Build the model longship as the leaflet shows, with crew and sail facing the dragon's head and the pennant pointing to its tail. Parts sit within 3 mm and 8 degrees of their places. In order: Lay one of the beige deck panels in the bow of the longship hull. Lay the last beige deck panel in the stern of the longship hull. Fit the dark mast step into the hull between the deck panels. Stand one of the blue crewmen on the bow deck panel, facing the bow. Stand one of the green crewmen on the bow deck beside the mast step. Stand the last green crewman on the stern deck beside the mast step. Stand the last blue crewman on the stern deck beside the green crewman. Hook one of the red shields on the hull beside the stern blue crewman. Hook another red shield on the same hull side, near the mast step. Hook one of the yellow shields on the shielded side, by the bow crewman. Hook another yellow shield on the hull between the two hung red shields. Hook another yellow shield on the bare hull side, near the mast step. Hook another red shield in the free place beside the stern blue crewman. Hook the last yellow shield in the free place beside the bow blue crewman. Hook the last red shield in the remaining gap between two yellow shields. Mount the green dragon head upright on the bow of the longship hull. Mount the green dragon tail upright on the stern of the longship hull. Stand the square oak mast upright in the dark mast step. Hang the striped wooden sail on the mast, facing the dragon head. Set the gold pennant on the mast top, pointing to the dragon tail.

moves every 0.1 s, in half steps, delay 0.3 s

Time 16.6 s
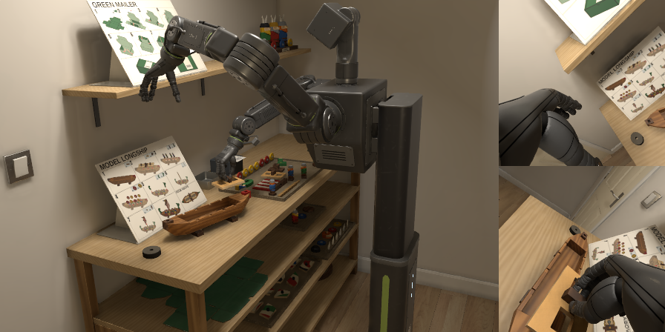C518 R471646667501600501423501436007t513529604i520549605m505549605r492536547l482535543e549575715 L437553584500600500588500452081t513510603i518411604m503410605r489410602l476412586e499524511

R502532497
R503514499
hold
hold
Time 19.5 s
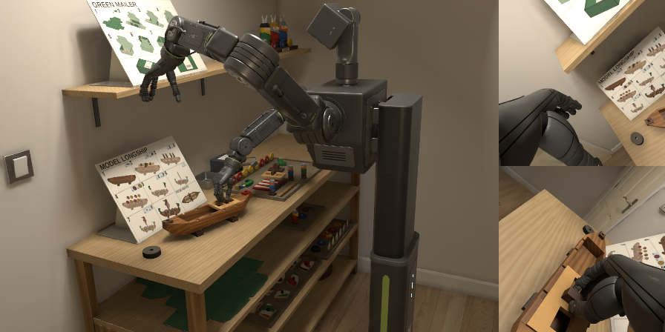C518 R470660663498600500426498433007t514529604i521549605m506549605r491536547l482535543e545583712 L437553584500600500588500452081t513510603i518411604m503410605r489410602l476412586e499523510

hold
hold
R503506499
R504516501
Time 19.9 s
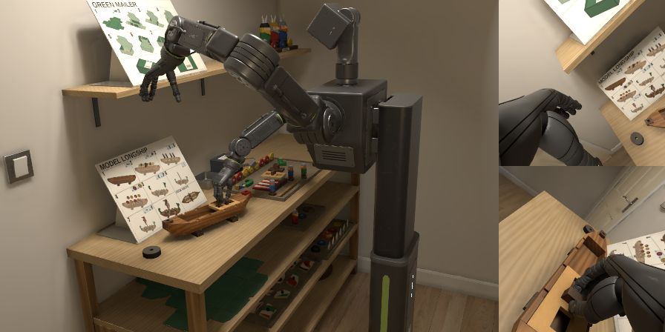C518 R470661664499600498426498433007t514529604i521549605m506549605r491536547l482535543e545585711 L437552584500600500588500452081t513510603i518411604m503410605r489410602l476412586e499523510

R506522502
R506522502e496508495
R506516502501500503500e499510497
R503512502t502515495i497490496e499508497
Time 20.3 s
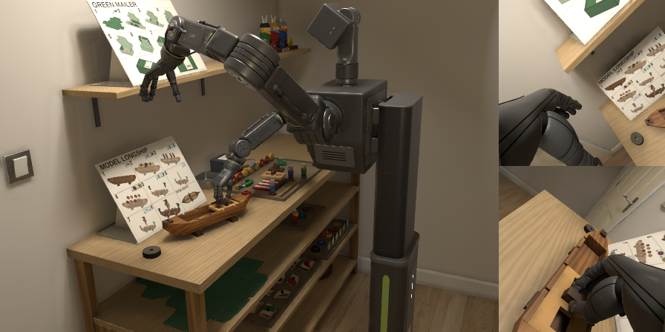C518 R470664664499600498426498433007t514529604i521549605m506549605r491536547l482535543e545586711 L437553584500600500588500452081t513510603i518411604m503410605r489410602l476412586e499523510

R503510502e499508497
R504508501
R503506499
hold
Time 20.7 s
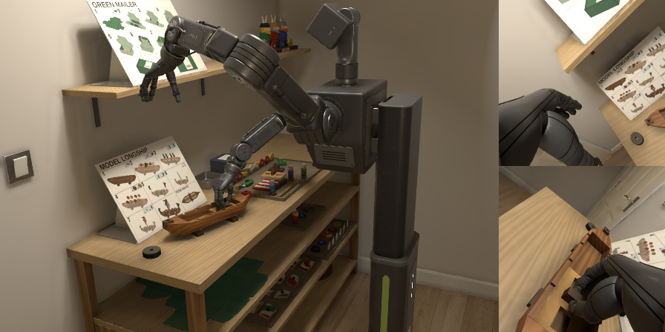C518 R470666664498600498426497433007t514529604i519549605m506549605r491536547l482535543e545587711 L437552584500600500588500452081t513510603i518411604m503410605r489410602l476412586e499523510

hold
hold
Rt501508498i500495499m499496499
Rt500499500i500499500m500499500
Ri500501500m500501500
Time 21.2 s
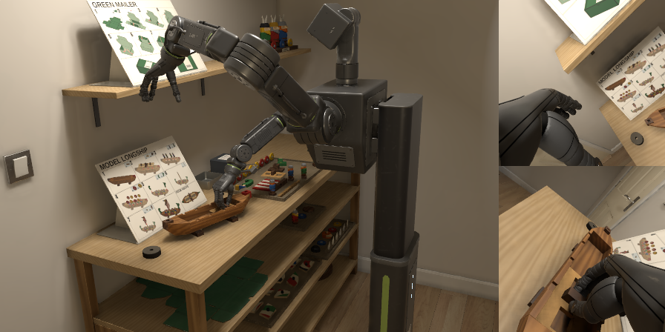C518 R470667664498600498426497433009t513528605i520549606m506549606r491536547l482535543e545588710 L437552584500600500588500452081t513510603i518411604m503410605r489410602l476412586e499523511

Rt500499500i499502500m500502500
Rt500499500i499502500m500502500
Rt500498500i500503500m500503500
Rt500493500i500506500m500507500r500498502l500500502
Rt500494500i501506500r500499502l500499503
Rt500496500r500498505l501498505
Rr500500504
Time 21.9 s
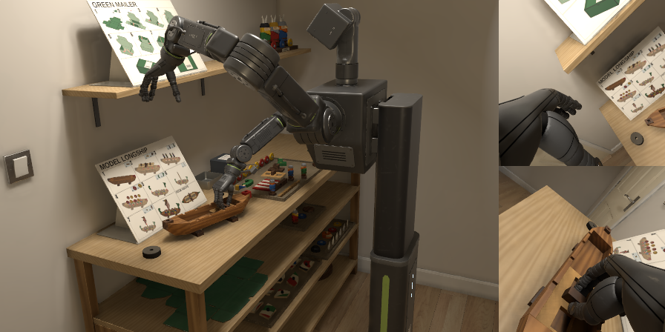C518 R470667664498600498426497433014t513526605i519552606m506553606r491536547l482535543e545588710 L437553584500600500588500452081t513510603i518411604m503410605r489410602l476412586e499523511

Rr500500502l500500503
Rm499500500r500500502l500500501
R504490501l500500502
R504474501r500500502
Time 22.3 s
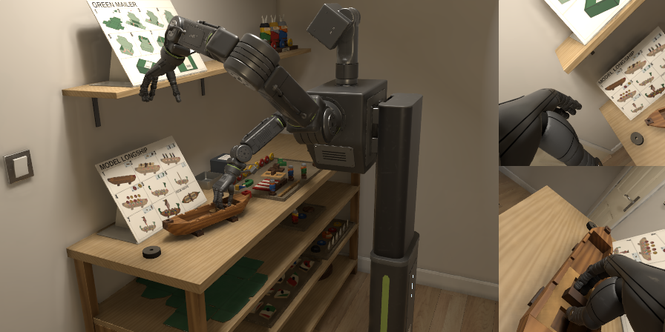C518 R470667664498600498426497433025t513521605i520558606m506558606r491535553l482533548e545588710 L437552584500600500588500452081t513510603i518411604m503410605r489410602l476412586e499523510

R506452509500502500500
R511432522500506500500r500500501
R526428551500514500500
R545436591500526500500r500499501e567446548
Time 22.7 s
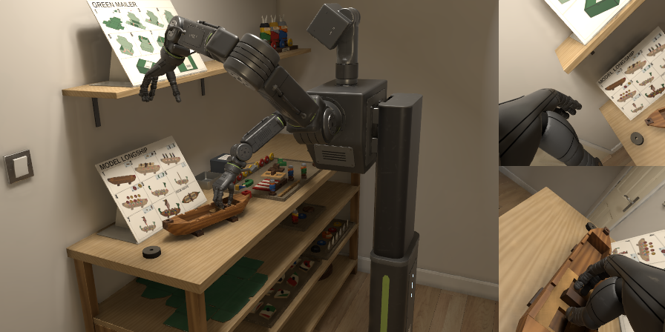C518 R470664664498600498426497433025t513520605i520558606m505558606r491534555l482533550e546585711 L437553584500600500588500452081t513510603i518411604m503410605r489410602l476412586e499523510

R560454622499536497500
R569468641499542497500
R571478649499546497500
R571486649501546498500e607484531
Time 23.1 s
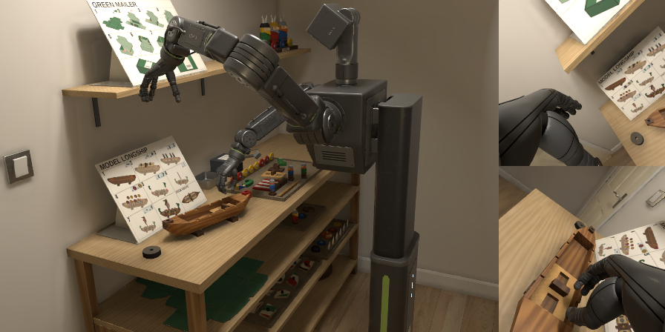C518 R476653677498600499418497443025t513520605i520558606m505558606r491534556l482533550e557576719 L437553583500600500588500452081t513510603i518411604m503410605r489410602l476412586e499524511

R571492649501546498500e601486522
R571496649501546498500e589492514
R571502649501546498500e581498509
R571504649501546498500e574502504
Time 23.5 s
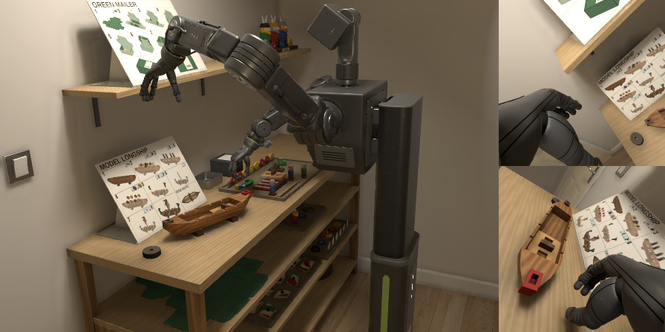C518 R488650703498600499406498467025t513520605i520558606m505558606r491533556l482533550e576573725 L437552584500600500588500452081t513510603i518411604m503410605r489410602l476412586e499523511

R569508648501544498500e562504501
R569512648501544498500e549506499
R569516648501544498500e534508499
R569520648501546498500e523514498
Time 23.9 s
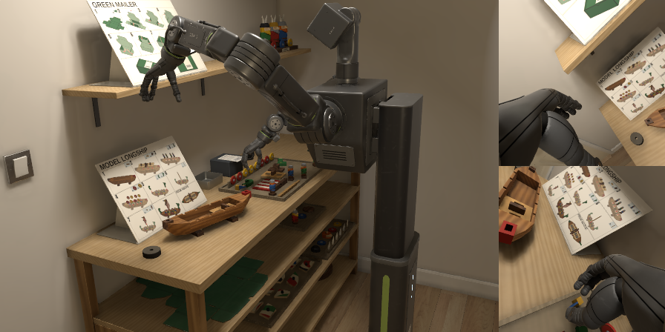C518 R500650729499600499400499495025t513520605i520558606m505558606r491533556l482533550e590573727 L437552584500600500588500452081t513510603i518411604m503410605r489410602l476412586e499523510

R565526643503544499500e511516498
R561530631503540499500e496518499
R552538612503534499500
R542542591501528498500
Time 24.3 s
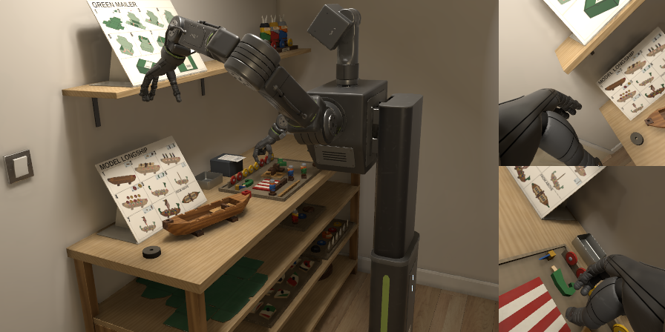C518 R512654755500600499402500521025t513520605i520558606m505558606r491533556l482533550e595575726 L437552584500600500588500452081t513510603i518411604m503410605r489410602l476412586e499524511

R527546564500520500500
R516544537502512501500
R507536514
R503520502503502499500
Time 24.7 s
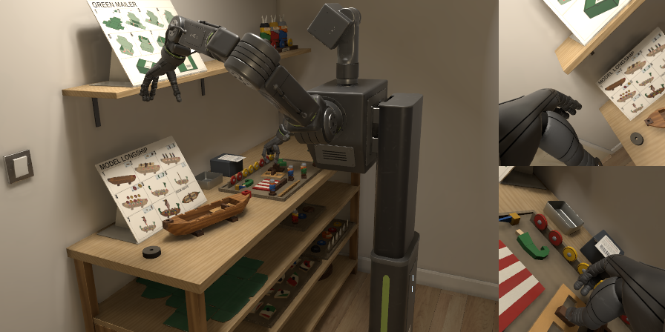C518 R520661773500600499408500539025t513520605i520558606m505558606r491533556l482533550e593580726 L437552584500600500588500452081t513510603i518411604m503410605r489410602l476412586e499523511

hold
hold
hold
hold
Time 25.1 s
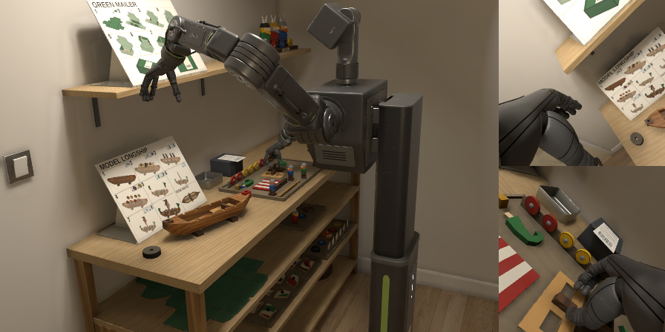C518 R521666775500600500409500541025t513520605i520558606m505558606r491533556l482533550e591583725 L437552584500600500588500452081t513510603i518411604m503410605r489410602l476412586e499523511

hold
R499498497
hold
hold
R499498497
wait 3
R505512496i500501500m500501500
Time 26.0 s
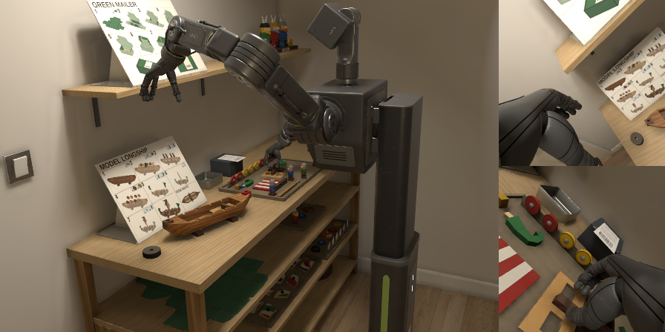C518 R520666775500600500409500541025t513520605i520558606m505558606r491533556l482533550e590583725 L437552584500600500588500452081t513510603i518411604m503410605r489410602l476412586e499523511

R506528494
R506536494
R502532497
R501520498
R501508498500502500500
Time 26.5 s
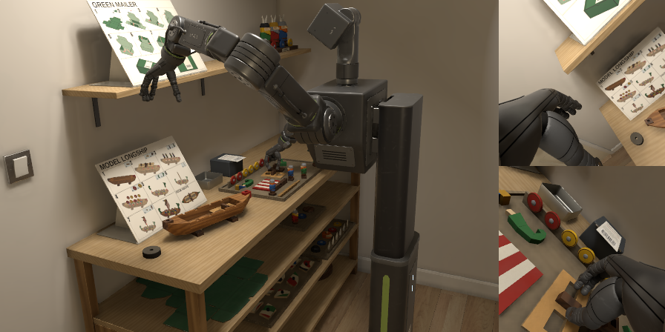C518 R521670774500600500409500541026t513520605i520559606m505559606r491533556l482533550e590586725 L437552584500600500588500452081t513510603i518411604m503410605r489410602l476412586e499523511

hold
hold
hold
Rt500504500i500495500m500496500
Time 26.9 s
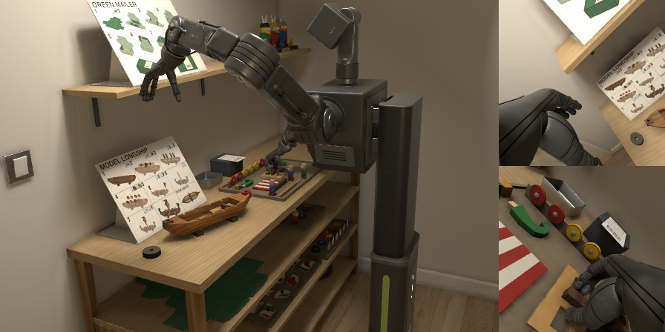C518 R521672774500600500409500541026t513520605i520559606m505559606r491533556l482533550e589588725 L437552584500600500588500452081t513510603i518411604m503410605r489410602l476412586e499523511

Rt500506500i500493500m500494500
Rt500506500i500493500m500494500
Rt500505499i500493499m500494499
Rt500505499i500493499m500494499
Rt500504500i500494500m500494500
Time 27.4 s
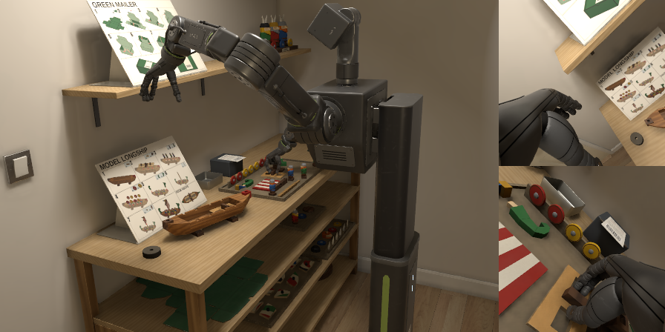C518 R521672774500600500409500541017t513525605i520553606m505555606r491533556l482533550e589587725 L437552584500600500588500452081t513510603i518411604m503410605r489410602l476412586e499523511

Rt499500500i500499500m501500500
Rt500506498i499497499m500498499r500500499l501500499
Rt501513495i499495497m500496497r500500497l501500498
Rt502516495i498493497m499494497
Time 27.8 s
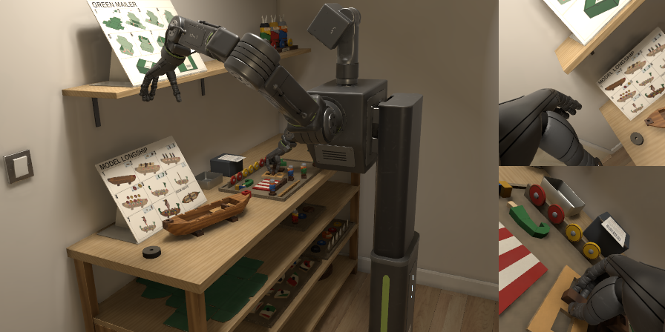C518 R521672774500600500409500541009t513527605i520548606m505549606r491533556l482533550e589587725 L437552584500600500588500452081t513510603i518411604m503410605r489410602l476412586e499523511

R501496498t502514495r500500497l501500498
R501484498t502514495i498492497m499493497l501500498
R499468494500498500500r500500498
R490446479500494500500m500493497r500500498l500500498
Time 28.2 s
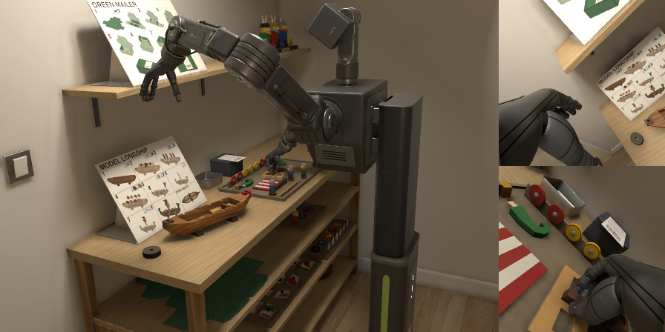C518 R521672774500600500409500541007t513529604i520548605m505549605r491533553l482533548e589587725 L437552584500600500588500452081t513510603i518411604m503410605r489410602l476412586e499523511

R479434457500490500500
R461428425500482500500r500500498l500500498e516444508
R446432398500476500500e508444506
R435440379500470500500e498452503
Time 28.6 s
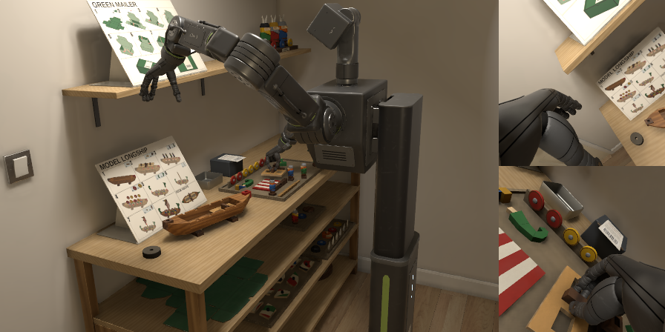C518 R520667773500600500408500540007t513529604i519548605m505549605r492533551l482533546e592582726 L437552584500600500588500452081t513510603i518411604m503410605r489410602l476412586e499523511

R429448370500468500500r500501498l500501499e486466503
R427456366498466499500e472472503
R424462362498466499500
R426468360497466501500
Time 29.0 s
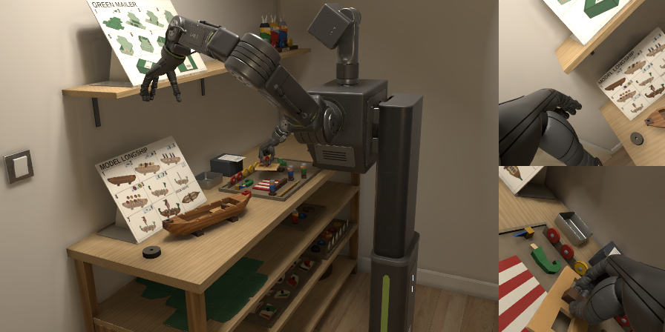C518 R510656756500600501404500526007t513529604i519548605m505549605r492533549l482533544e592573726 L437552584500600500588500452081t513510603i518411604m503410605r489410602l476412586e499523511

R424472359499466502500
R424476359499466502500
R424480359500466500500e416488489
R426482360500466500500e409486484
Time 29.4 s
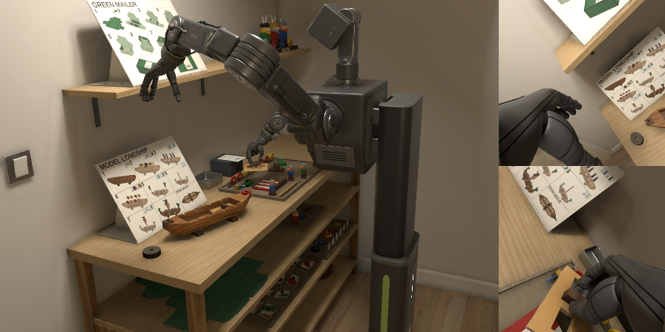C518 R497649733500600500400500506007t513529604i519548605m505549605r492534548l482534544e585570727 L437552584500600500588500452081t513510603i518411604m503410605r489410602l476412586e499523511

R424484362500466500500e404492478
R424488362499466502500e401500472
R424490362497466501500e395504463
R426492360499466502500e393502454
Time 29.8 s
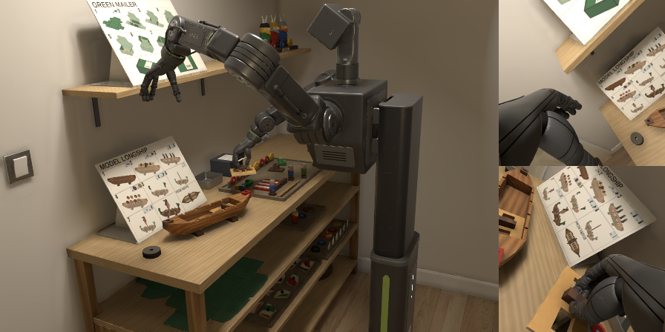C518 R484646709500600501401500486007t513529604i519548605m505549605r492534548l482534544e570568724 L437552584500600500588500452081t513510603i518411604m503410605r489410602l476412586e499523511

R426494363500464500500e393508447
R426498363500466500500e393514437
R426500363499466502500e400520430
R426506363499466502500
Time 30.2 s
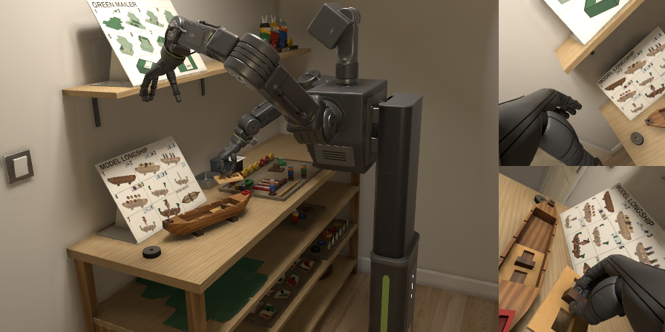C518 R470645685500600500406500466007t513529604i519548605m505549605r492534548l482534544e552569717 L437553584500600500588500452081t513510603i518411604m503410605r489410602l476412586e499523511

R427510366499466502500
R434516376499470502500
R441524390499474502500
R455534414499478502500
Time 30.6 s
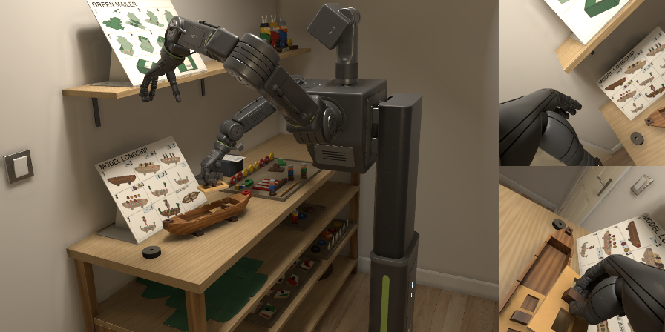C518 R456645661501600500415501447007t513529604i519548605m505549605r492534548l482534544e534573704 L437553584500600500588500452081t513510603i518411604m503410605r489410602l476412586e499523510

R468542437499484502500e459548429
R482544466e478540451
R493540488
R500526500501500503500
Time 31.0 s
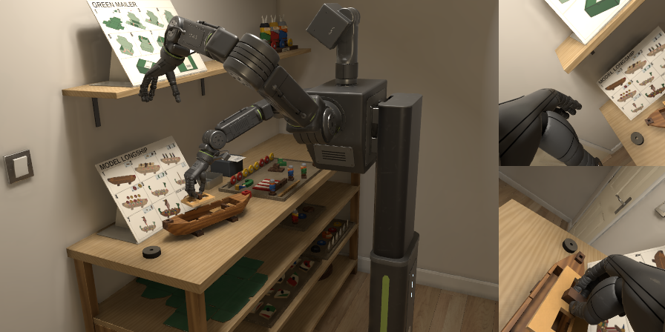C518 R446650642501600500425501434007t513529604i519548605m505549605r492534548l482534544e524583689 L437553583500600500588500452081t513510603i518411604m503410605r489410602l476412586e499523511

hold
R503504502
hold
hold
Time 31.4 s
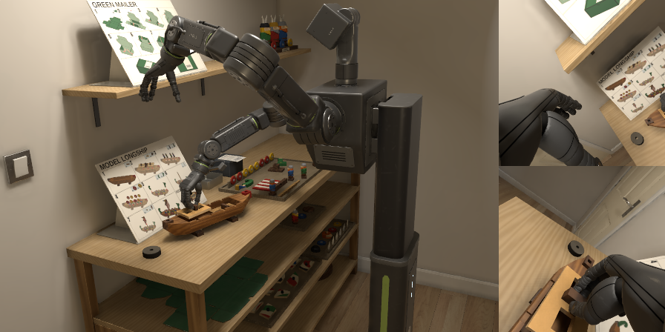C518 R444656639500600500426500433007t513529604i519548605m505549605r492534548l482534544e523587686 L437552584500600500588500452081t513510603i518411604m503410605r489410602l476412586e499523511

hold
hold
R506498502
R507498504
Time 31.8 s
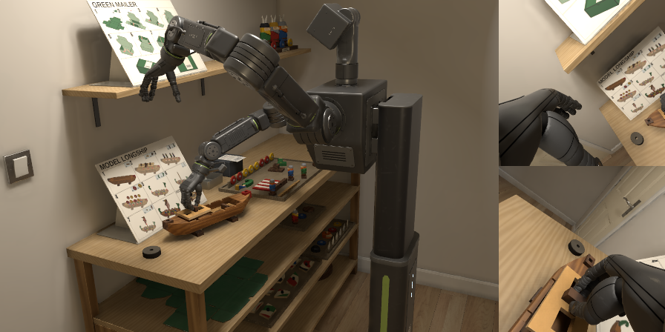C518 R444657639500600500426500433007t513529604i519548605m505549605r492534548l482534544e523587686 L437553583500600500588500452081t513510603i518411604m503410605r489410602l476412586e499523511

hold
hold
hold
R506498499506502509500
R507496497512506515500
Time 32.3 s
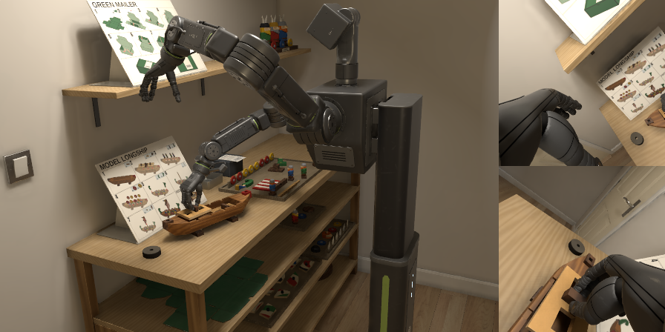C518 R444657640500600500426500433007t513529604i519548605m505549605r492534548l482534544e523587686 L437553584500600500588500452081t513510603i518411604m503410605r489410602l476412586e499523511

R507498497509504516500
R506500499
R504504501
R504504501
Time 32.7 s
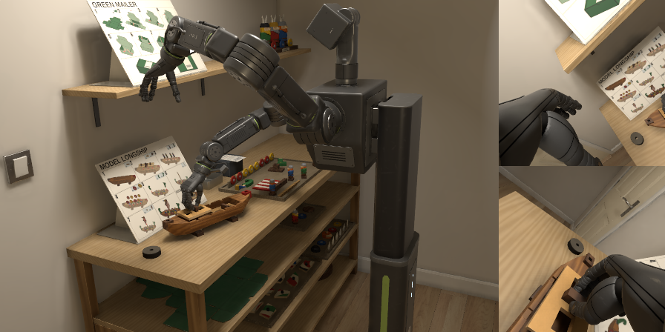C518 R444657640495600504425499434007t513529604i519548605m505549605r492534548l482534544e523583687 L437553584500600500588500452081t513510603i518411604m503410605r489410602l476412586e499523511

R504504501
R503504499
R506504499
R507502497
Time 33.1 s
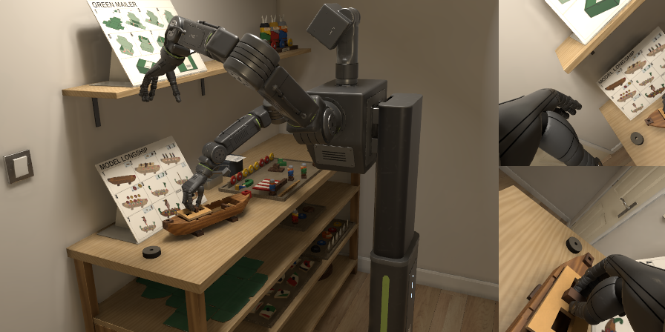C518 R445658640492600505425497434007t513529604i519548605m505549605r492534548l482534544e523583688 L437553584500600500588500452081t513510603i518411604m503410605r489410602l476412586e499523511

R507502497498500499500
R504502501496500495500
R502504501493500493500
R501504503491500492500
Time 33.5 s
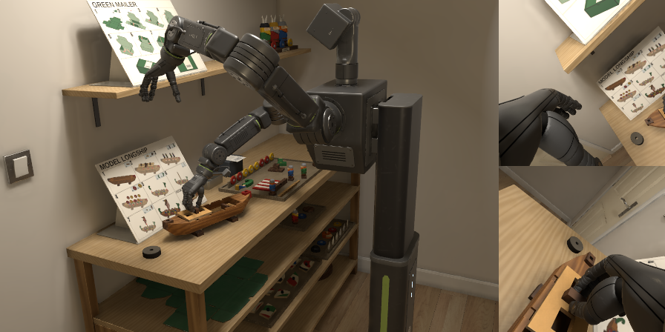C518 R445659639492600505425497434007t513529604i519548605m505549605r492534548l482534544e523584687 L437553584500600500588500452081t513510603i518411604m503410605r489410602l476412586e499523511

R501504503490500493500
R502504504492500494500
R502506504493502496500
R501508503
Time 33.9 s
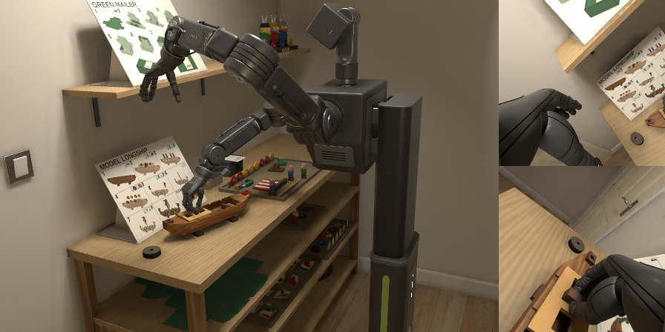C518 R445659639497600501425498434007t513529604i519548605m505549605r492534548l482534544e524587687 L437553584500600500588500452081t513510603i518411604m503410605r489410602l476412586e499523511

hold
hold
hold
R503506499502500501500
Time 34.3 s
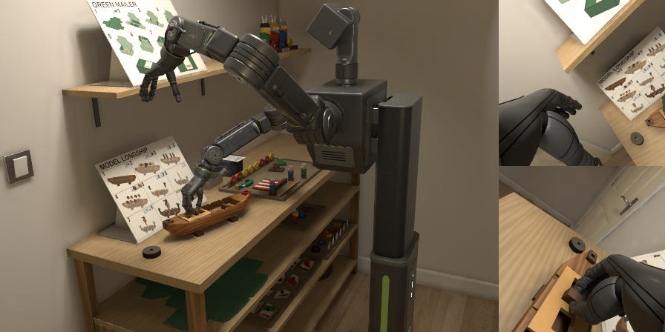C518 R444661640499600497424498435007t513529604i519548605m505549605r492534548l482534544e524590686 L437553584500600500588500452081t513510603i518411604m503410605r489410602l476412586e499523511

R504514498
R502522497
R502522497
R501518498
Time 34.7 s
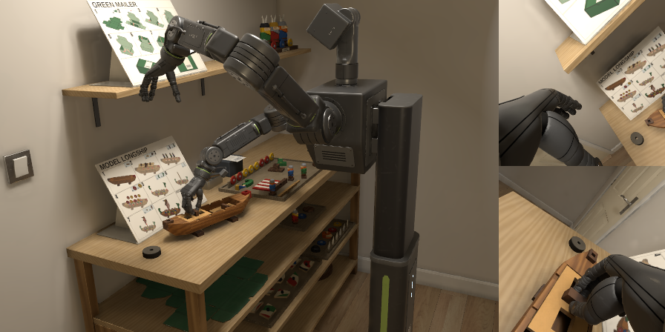C518 R444662640499600498424498435007t513529604i519548605m505549605r492534548l482534544e524591685 L437552584500600500588500452081t513510603i518411604m503410605r489410602l476412586e499523511

R503512499
R503508499
R503508499
hold
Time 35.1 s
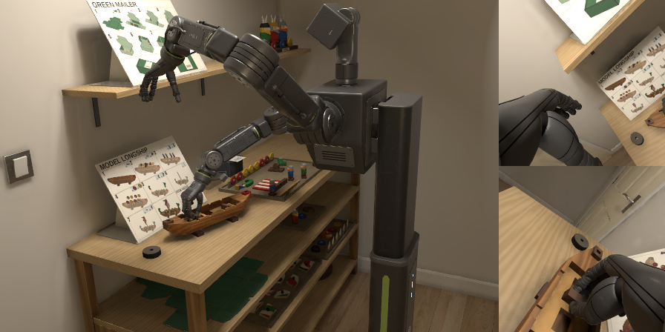C518 R444666639499600498424498435007t513529604i519548605m505549605r492534548l482534544e524593684 L437553584500600500588500452081t513510603i518411604m503410605r489410602l476412586e499523511

hold
hold
Rt501511497i500494498m500495498r500501500l500501499
Rt500504499i500498499m500498499l500501500
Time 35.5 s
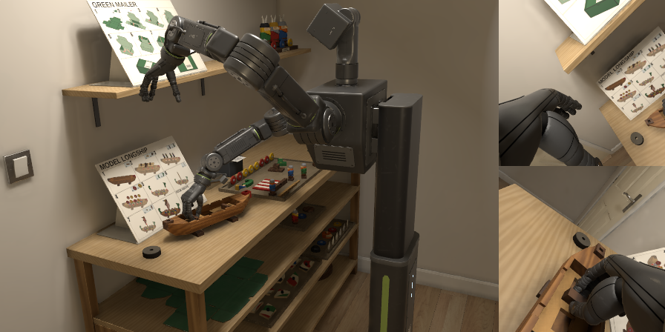C518 R444667639499600498424498435008t513528604i520548605m505549605r492535548l482535543e524594683 L437552584500600500588500452081t513510603i518411604m503410605r489410602l476412586e499523511

Rt500499500i500501500m500501500r500499500l500499500
R504500501t500499500i499502500r500499500l500499500
Rt500499500i499502500m500502500
Rt500498500i500503500m500503500
Rt500497500i500503500m500504500
Ri500504500r500500501l500500501
Rt500499500i500503500m500502500r500500502l501499502
Rr500500504l501499504
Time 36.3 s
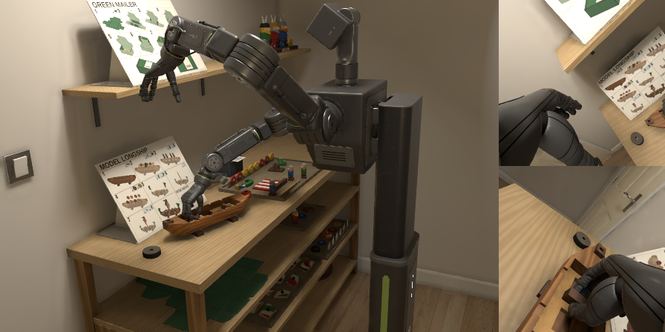C518 R444667639499600498424498435014t512525604i519551605m505552605r492534548l481534543e524594683 L437553584500600500588500452081t513510603i518411604m503410605r489410602l476412586e499523511

R503494499m500501500
R504482501e493484503
R505466503r500501503l500500501
R512448518500508500500l500500501
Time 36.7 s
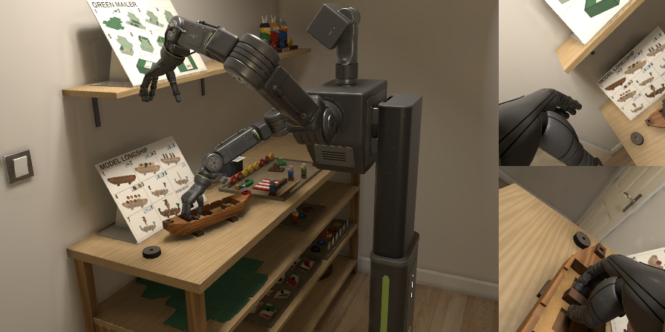C518 R444667639499600498424498435018t512524604i519555605m505554605r492533551l482533546e524594683 L437553584500600500588500452081t513510603i518411604m503410605r489410602l476412586e499523511

R521438536498518499500i501500500r500500503l500500501
R540446573497536498500l500500501
R558460607493550496500l500500502e545416586
R571474630492562494500e564422591
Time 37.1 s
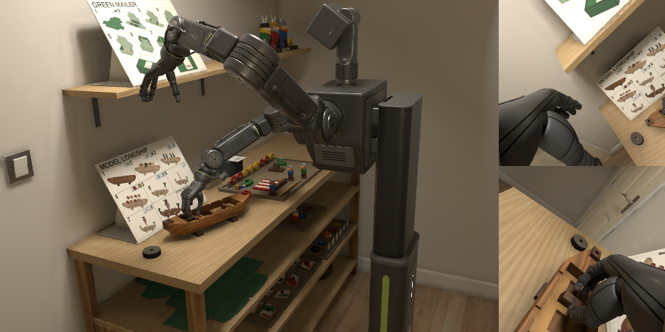C518 R445661641499600498423498437019t512524604i519555605m505555605r492534554l482533548e525587688 L437553583500600500588500452081t513510603i518411604m503410605r489410602l476412586e499523511

R577482639492568494500
R579486640491570496500
R578490642491570496500
R578494645491570499500
